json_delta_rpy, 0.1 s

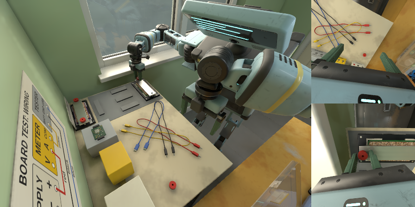R 304 -507 51, -1 1 -100, -7 100 1, 35. L 469 74 233, 0 0 -100, 0 100 0, 110. Base. Camera 781 206 606, -48 -54 -69, -74 67 0

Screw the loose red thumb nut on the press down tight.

{"right": {"grip": 0.15}}
